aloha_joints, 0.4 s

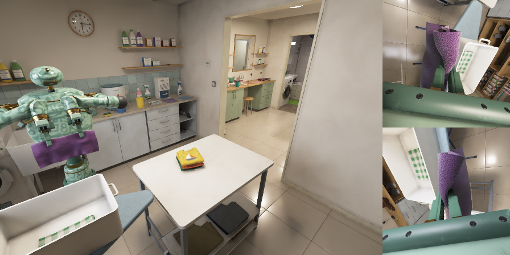R joints 92 26 -72 116 115 -132 40, 460 -80 1203, 47 0 -88, -88 -2 -47, 10. L joints 96 26 -77 116 114 -126 41, 456 69 1204, 48 0 -88, 88 3 47, 9. Torso joints 422. Base. Camera 1569 2 1637, -72 57 -40, 62 78 -2
[1.682, 0.449, -1.339, 2.024, 1.991, -2.195, 0.724, 0.08, 1.599, 0.461, -1.250, 2.030, 2.012, -2.305, 0.697, 0.09, 0.422, 0.000, 0.000, 0.000]

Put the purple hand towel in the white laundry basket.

[1.683, 0.445, -1.340, 2.018, 1.993, -2.195, 0.723, 0.04, 1.595, 0.464, -1.247, 2.030, 2.010, -2.304, 0.691, 0.05, 0.422, 0.025, -0.007, 0.000]
